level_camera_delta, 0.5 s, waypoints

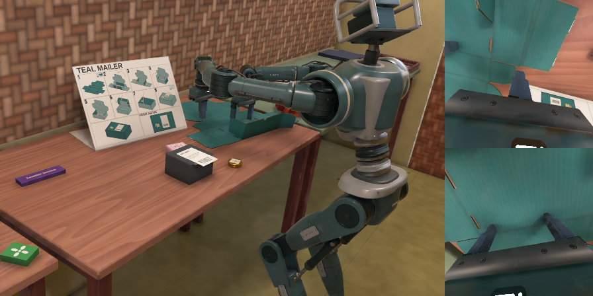R 157 709 1902, -1 100 1, -70 0 -71, 100. L -11 650 1747, 6 100 4, -70 7 -72, 0. Base. Camera 723, 4 41 91, 99 -10 0

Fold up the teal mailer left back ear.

R501514500498500501501 L473564512494500506500 B500500500
